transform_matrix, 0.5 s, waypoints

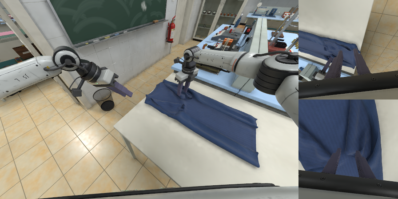R 623 -252 867, 4 -7 -100, 45 -89 8, 45. L 508 88 980, 21 -53 -82, 47 79 -39, 33. Base. Head -3 48. Camera 149 -4 1332, 67 -4 -74, -5 -100 0
right matrix: 0.893 0.450 0.036 0.623 0.451 -0.889 -0.074 -0.252 -0.001 0.082 -0.997 0.867; gripper: 0.045
left matrix: -0.854 0.474 0.215 0.508 0.306 0.791 -0.531 0.088 -0.421 -0.387 -0.820 0.980; gripper: 0.033
base: 0.000 0.000 0.000
head: -0.054 0.838

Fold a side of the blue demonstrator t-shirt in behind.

right matrix: 0.893 0.449 0.037 0.619 0.450 -0.890 -0.074 -0.253 -0.001 0.083 -0.997 0.838; gripper: 0.039
left matrix: -0.854 0.474 0.215 0.508 0.306 0.791 -0.530 0.088 -0.421 -0.387 -0.820 0.981
